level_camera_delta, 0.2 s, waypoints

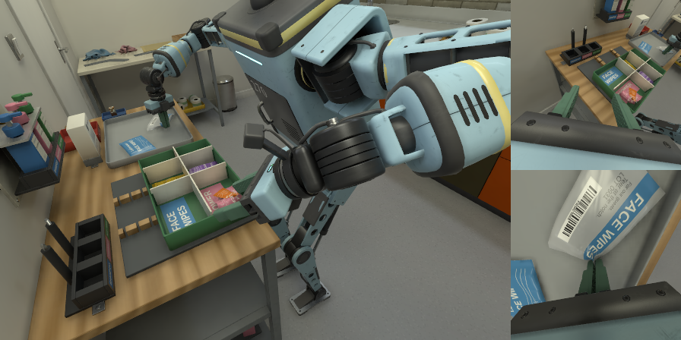R -440 515 1090, -2 100 0, 63 1 78, 2. L -67 306 340, -76 57 32, 38 -2 93, 60. Base. Camera 1352, -5 59 81, 100 9 0

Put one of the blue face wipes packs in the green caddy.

R500495500500500500503 L500500500 B500500500
